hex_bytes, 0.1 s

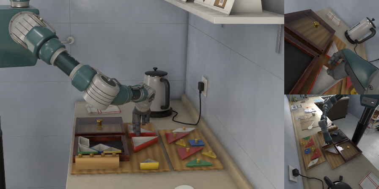R -8 684 1827, 0 100 -4, -11 4 99, 13, tips 15 33 124, 24 61 125, 6 61 125, -10 40 66, -22 39 60. Base. Camera 744, 0 27 96, 100 -2 0

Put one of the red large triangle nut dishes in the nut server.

801808809800800800DC9800800800800800800800800800800800800800800800800800800
